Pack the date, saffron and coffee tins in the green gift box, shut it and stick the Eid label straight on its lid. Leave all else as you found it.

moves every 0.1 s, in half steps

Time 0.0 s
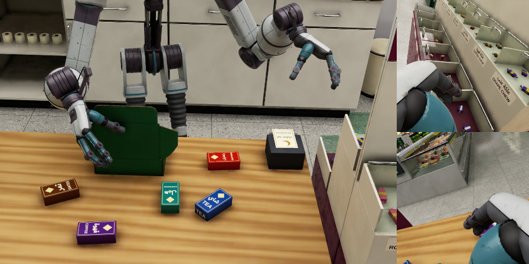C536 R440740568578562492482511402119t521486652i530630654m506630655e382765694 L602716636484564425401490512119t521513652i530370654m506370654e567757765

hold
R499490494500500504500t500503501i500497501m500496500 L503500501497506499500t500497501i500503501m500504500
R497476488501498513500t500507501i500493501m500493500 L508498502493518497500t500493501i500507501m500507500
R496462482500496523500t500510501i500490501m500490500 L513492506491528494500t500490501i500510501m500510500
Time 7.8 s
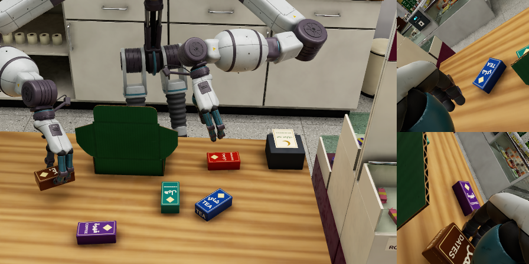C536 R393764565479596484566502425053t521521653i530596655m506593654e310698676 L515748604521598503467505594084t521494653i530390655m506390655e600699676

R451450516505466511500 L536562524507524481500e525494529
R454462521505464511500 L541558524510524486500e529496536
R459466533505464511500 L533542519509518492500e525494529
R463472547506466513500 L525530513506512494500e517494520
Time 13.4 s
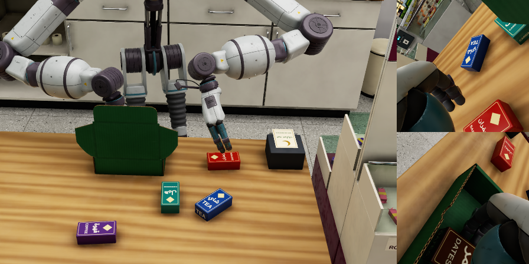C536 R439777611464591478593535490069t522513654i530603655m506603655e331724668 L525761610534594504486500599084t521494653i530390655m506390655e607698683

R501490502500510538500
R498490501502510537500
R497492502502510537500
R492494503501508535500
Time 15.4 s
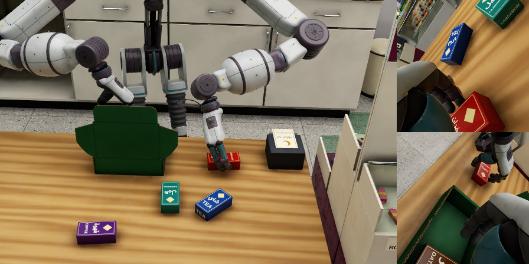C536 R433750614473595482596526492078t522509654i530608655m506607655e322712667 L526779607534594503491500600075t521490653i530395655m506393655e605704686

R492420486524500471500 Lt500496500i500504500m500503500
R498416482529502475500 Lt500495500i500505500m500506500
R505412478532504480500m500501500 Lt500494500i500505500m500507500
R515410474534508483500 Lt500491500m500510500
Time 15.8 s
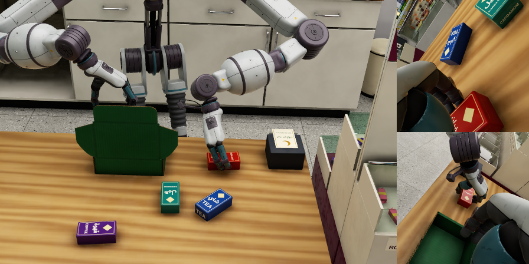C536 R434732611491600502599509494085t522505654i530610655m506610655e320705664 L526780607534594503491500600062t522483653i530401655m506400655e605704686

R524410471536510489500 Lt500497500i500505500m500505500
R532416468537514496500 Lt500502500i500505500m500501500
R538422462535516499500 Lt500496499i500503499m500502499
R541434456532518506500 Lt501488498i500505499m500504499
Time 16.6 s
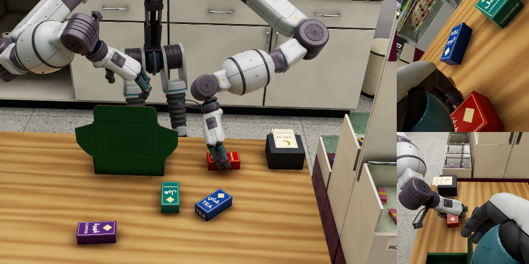C536 R450703595496587549594520472085t522505654i530610655m506611655e347703633 L526780607534594503491500600053t522478653i530405654m506404655e605704686

R540484447515526521500
R538492448511528521500 Lt500483497
R535500447509528522500e535456457
R533508447505528523500e528454461
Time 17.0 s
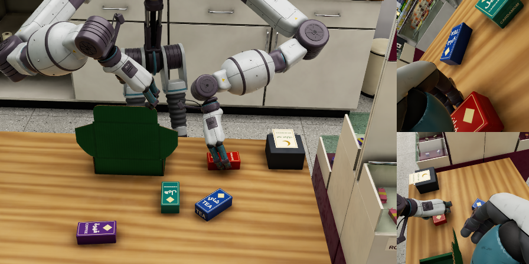C536 R459701583492579560579541456085t522505654i530610655m506611655e358697622 L526780607534594503491500600053t522478653i530406655m506405654e605704686

R528512447502528522500e534466467
R527520448499528524500e534470472
R523522446494528525500e522454472
R519526448492528524500e520458476
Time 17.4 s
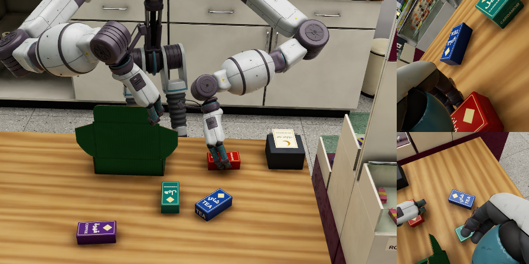C536 R464705571491578562559554441085t522505654i530610655m506611655e365688615 L526780607534594503491500600053t521478653i530406655m506405654e605704686

R513532449489528524500
R508534448487526525500
R505536447484524524500
R502540450482522523500
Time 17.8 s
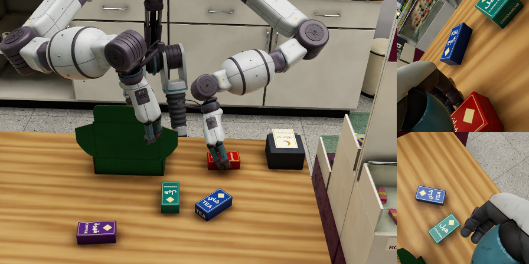C536 R466711561488581558539558428085t522505654i530610655m506611655e372683611 L526780607534594503491500600053t521478653i530406655m506405654e605704686

R495544451480522524500
R491546451478520525500 L500500500
R485548453475518525500
R479550454474516523500
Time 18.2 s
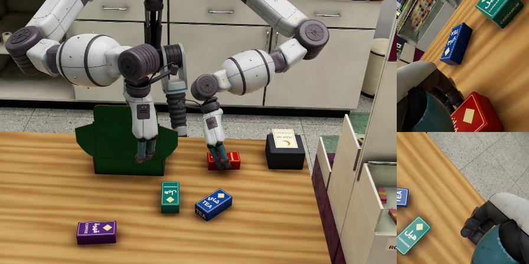C536 R463722549480586547513550414085t522505654i530610655m506611655e376682609 L526780607534594503491500600053t521479653i530406655m506405654e605704686

R474552455473514521500
R464558454469512519500e489504505
R453564451466510517500
R442570452465506512500
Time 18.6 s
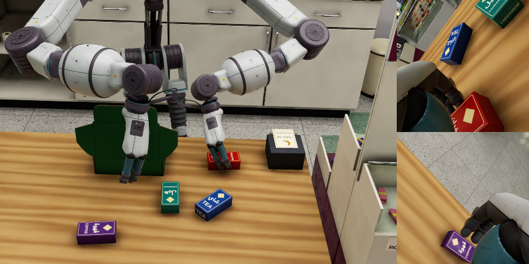C536 R456733539472591532500533406085t522505654i530610655m506611655e375683609 L526780607534594503491500600053t521479653i530406655m506405654e605704686

R433572452465502505500
R426570454468498499500
R420568455473496491500
R417564458477492486500
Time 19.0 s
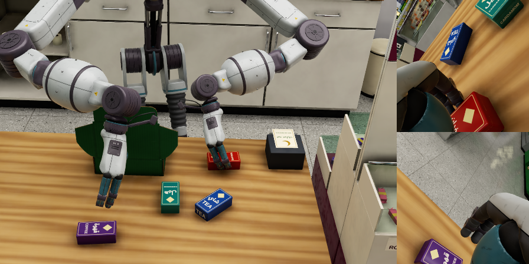C536 R439750526474596509500510400085t522505654i530610655m506611655e363689616 L526780607534594503491500600053t521479653i530406655m506405654e605704686

R418558459481490481500
R434544470487492482500
R453530482490494487500
R478516490
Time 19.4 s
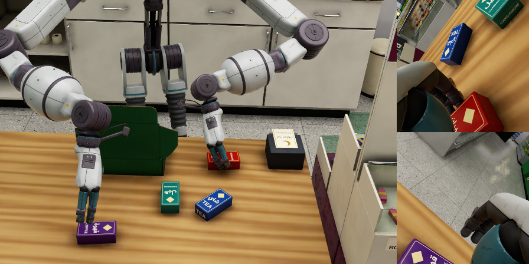C536 R428757520483599500505501400085t522505654i530610655m506611655e351693625 L526780607534594503491500600053t521479653i530406655m506405654e605704686

R493508497
R500502500
hold
L500496500
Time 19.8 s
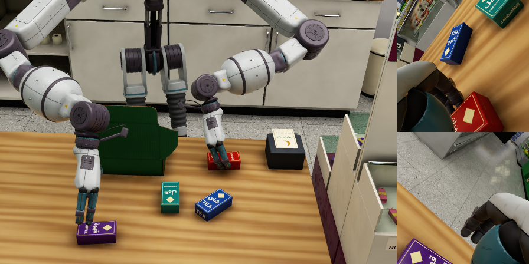C536 R427758519484599499505500400085t522505654i530610655m506611655e350693625 L526780607534594503491500600053t521479653i530406655m506405654e605704686

L500478500
L498454501500502500500e510476496
L496432505500506500500t502482497m500507499e516466495
L490418511500510500500e518462496
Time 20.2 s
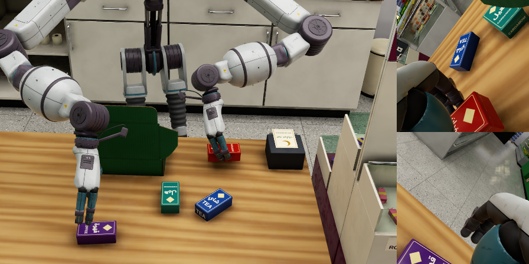C536 R427758519484599499505500400085t522505654i530610655m506611655e350693625 L526769608534594502494500600053t522478653i530406655m506405655e607700686

L478420525501522502500e520462502
L469422533500532500500e523460507
L466436540502536499500e521464511
L464446541502536499500e519466512
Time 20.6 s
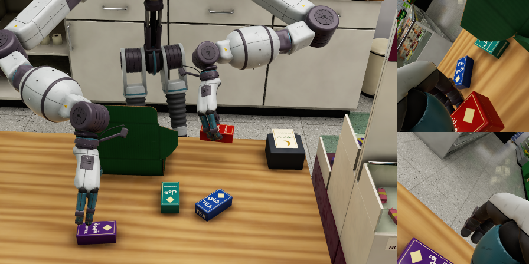C536 R427758519484599499505500400085t522505654i530610655m506611655e350694625 L519753615534594494518500598053t522478653i530406655m506405655e612692687

L462450538501536502500t501483497e518468510
L460456534501538502500e516470507
L460466530503538501500
L455470523501536502500
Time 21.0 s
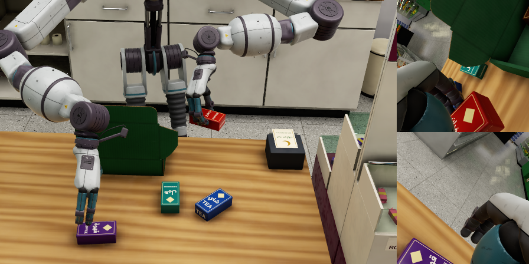C536 R427758519484599499505500400085t522505654i530610655m506611655e350694625 L510744621531594484545500589053t522479653i530406655m506405655e615685688

L451478516501536502500
L448488511500538500500
L445496506500538500500
L443502503503538501500e486488473
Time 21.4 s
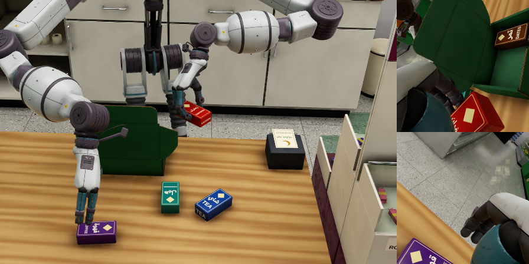C536 R427758520484599499505500400085t522505654i530610655m506611655e350694625 L498742624526594476568500573053t522479653i530406655m506405655e614683685

L440508495501538502500e482488467
L437512490501536502500
L434522489501536502500
L431522484501538502500
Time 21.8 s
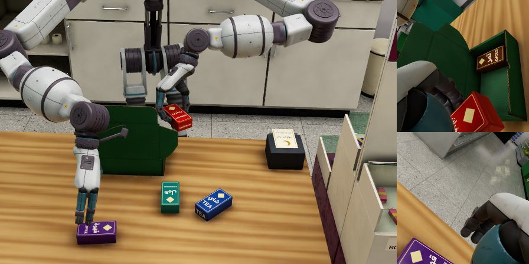C536 R427758520484599499505500400085t522505654i530610655m506611655e350694625 L486744622519594471584500555053t522479653i530406655m506405655e609682677

L434524485501538502500
L436524484501538502500e464490454
L434524482501538502500t500484497i499510498e461484449
L433524483499536503500e457484447
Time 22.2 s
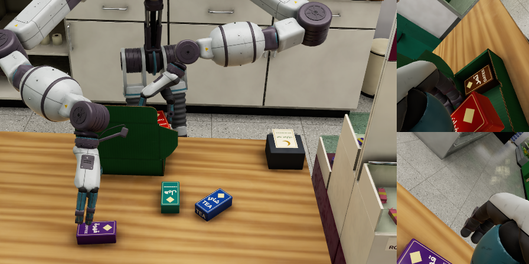C536 R427758519484599499505500400085t522505654i530610655m506611655e350693625 L471749618510594467596499528053t522479653i530406655m506405655e600680666

L434526485501536502500e453484447
L437522483500536500500t500482497i500511498e450478446
L448516485500530500500e455478455
L462516493501520502500e468484468
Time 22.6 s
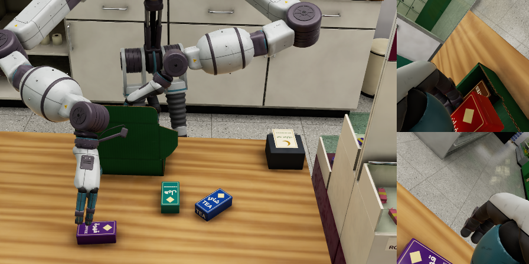C536 R427758519484599499505500400085t522505654i530610655m506611655e350693625 L456755614501594466600499501053t522479653i529406654m506405655e590676655

L482508497501510502500e485492483
hold
hold
L500498500
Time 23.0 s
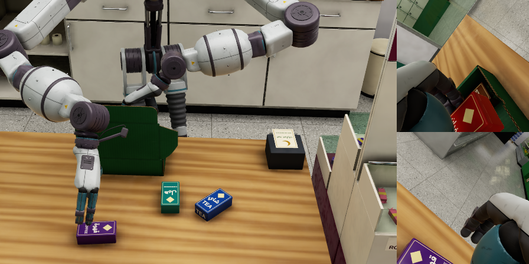C536 R427758519484599499505500400085t522505654i530610655m506611655e350694625 L455755614500594466600500498053t522479653i529406654m506405655e588675653

hold
hold
L504514491
L506532482498500501500
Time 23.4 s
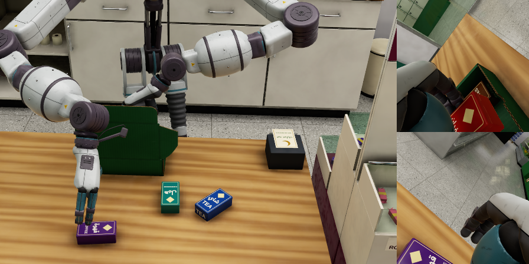C536 R427758519484599499505500400085t522505654i530610655m506611655e350694625 L455758613500594466600500499053t522479653i529406654m506405655e588676653

L504546481
L506554482
L503558489
L501560494
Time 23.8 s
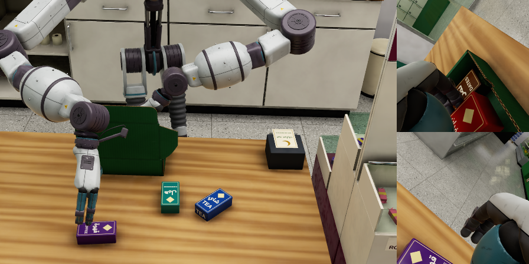C536 R427758519484599499505500400085t522505654i530610655m506611655e350694625 L456770610499594466600500499053t522479653i529406654m506405655e586682653

L501550497
L499538498
L500530500e493512500
L498526501t500486498i500508499m501505499e493510500
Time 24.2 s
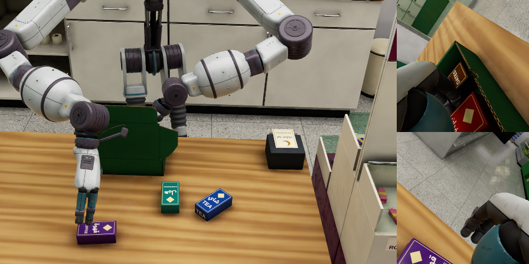C536 R427758519484599499505500400085t522505654i530610655m506611655e350694625 L456778609499594465600500499053t522479653i529406654m506405655e585688654

L499514498t500495500i500503500m500502500
Lt500501500i500499500m500499500
L501500502
Li500499500m500499500
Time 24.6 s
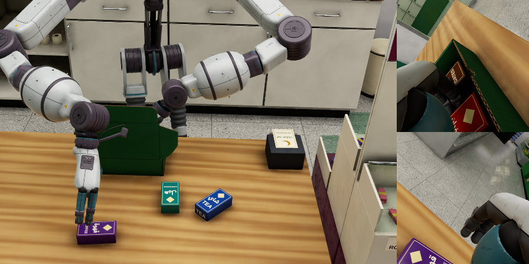C536 R427758519484599499505500400085t522505654i530610655m506611655e350693625 L455779609499594465600500499056t521481653i529404655m506404655e584688654

Lt500501500i500499500m500499500
Lt500503500i500497500m500497500
Lt500507500i500493500m500493500
Lt500505500i500495500m500495500
hold
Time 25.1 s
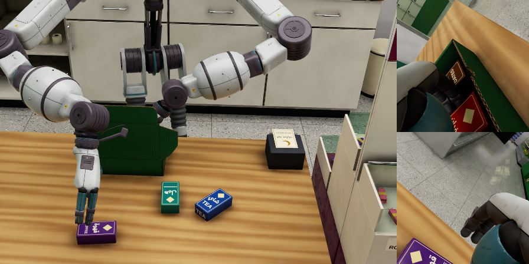C536 R427758519484599499505500400085t522505654i530610655m506611655e350694625 L455779609499594465600500499065t521485653i529399655m506399655e584689654

hold
hold
L500500500499500498500
L500496500499496491500
L499490503501494483500
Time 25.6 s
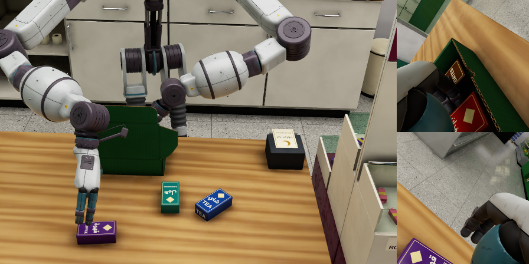C536 R427758519484599499505500400085t522505654i530610655m506611655e350694625 L456779609504594465600496500068t521487653i529398655m506398655e583689654

L499488503501492476500
L498488504500490469500
L498488504499488468500
L498488504500488469500
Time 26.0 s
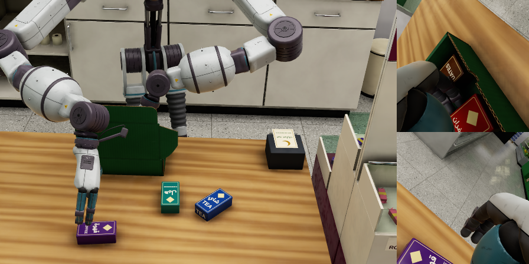C536 R427758519484599499505500400085t522505654i530610655m506611655e350693625 L457776610526590467596475508068t521487653i529398655m506398655e575686647

L498488504500488469500
L499490503499488468500
L499492503499488468500
L499492503500490469500
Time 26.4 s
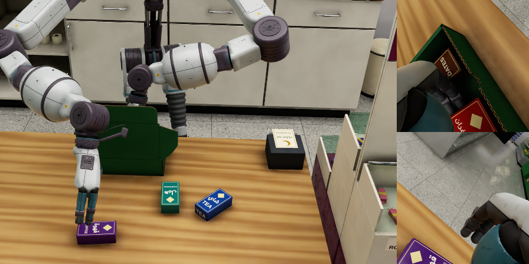C536 R427758519484599499505500400085t522505654i530610655m506611655e350693625 L458774611547583469588456515068t521487653i529398655m506398655e563683639

L501492502500490469500
L506494501500488469500e436478469
L514496503500492477500
L519496500499496487500
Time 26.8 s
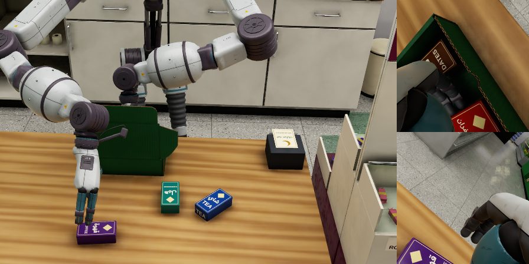C536 R427758519484599499505500400085t522505654i530610655m506611655e350694625 L460773612565571473576439521068t521487653i529398655m506398655e551679633

L514498500
hold
hold
hold
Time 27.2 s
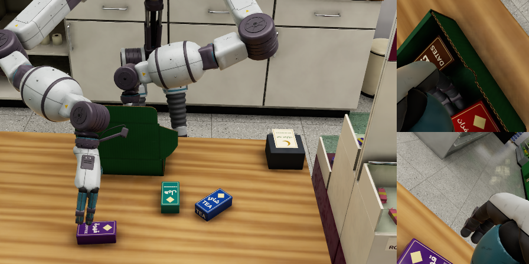C536 R427758519484599499505500400085t522505654i530610655m506611655e350694625 L462772612566570473575438522068t521487653i529398655m506398655e551678633

L500500500
hold
R500510500t500503500i500497500m500497500 L501490502500502504500
R499526498500498500500t500501500i500499500m500499500 L499474503500504512500
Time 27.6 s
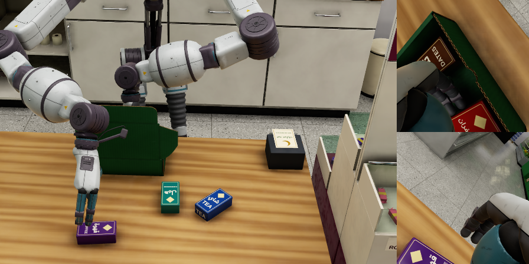C536 R427759519484599499505500400084t522505654i530610655m506610655e350694625 L462771612565571473576438522068t521487653i529398655m506398655e552678634

R497546499500496500500t500506500i500496500m500498500 L500458504501506521500
R497560499499496498500t500501500i500498500m500498500 L504448507501510528500
R499566498499496498500t500501500i500499500m500499500 L509444506501512532500
R500562500t500508500i500495500m500496500e509520504 L509444506501512535500e589482541
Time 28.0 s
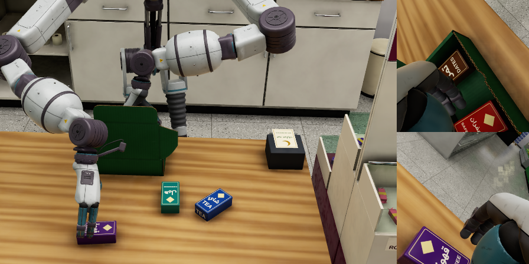C536 R426773519485599499508500400079t522509654i530607655m506608655e351699627 L461760613545583469589457515068t521487653i529398655m506398655e567675639

R502550499t500499500i501500500m500499500e510514501 L501438502507510533500t500495500i500503500m500504500e574476536
R500540500t500505500i500496500m500497500 L491426496515508528500t500491500i500507500m500508500e551468525
R498528501t499499500i500499500 L482422490523506521500t500488500i500510500m500510499e524462508
Rt500504500i500495500m500495500 L477424482530504514500t500490500i500511500m500506499
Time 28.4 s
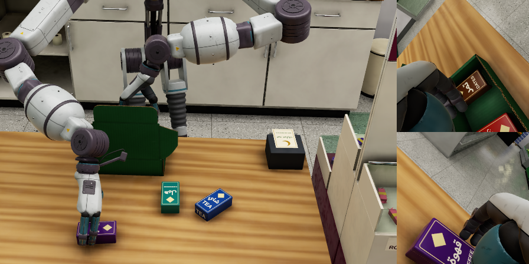C536 R426780519485599499508500400072t522512654i530603655m506605655e353701627 L459744613527594477596474505050t521477653i529406655m506406654e578668644

Rt500506500i500493500m500493500 L483430477533508512500t500497500i500505500m500506500
Rt500510500i500490500m500490500 L498436478529512517500t500498500i500504500m500504500
R502500499t500510500i500495500m500495500 L516446481524516523500t500501500i500501500m500499500
Rt500503500i500495500m500495500 L529456486519520526500t500494499i500506499m500501499
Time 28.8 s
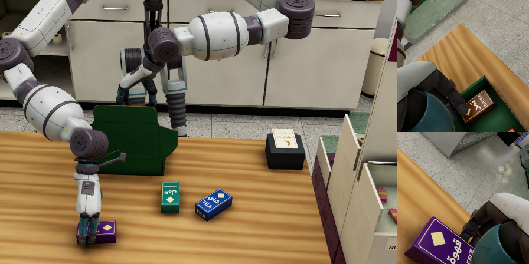C536 R426780519485599499508500400056t521520654i530596655m506596655e353702627 L458731609512599494599487491044t521474653i529411655m506409654e581665645

Rt500501499m500499499 L538462488512524528500t500498500i500501500m500502500
Rt501508499i500492499m500496499 L545470489508524528500t500496500i500502500m500502500
Rt501516497i500490498m500495498 L552478489503526527500t501492498i500505499m500504499
Rt501517497i500489498 L560486491499528524500t500501500i500498500m500501500e542534545
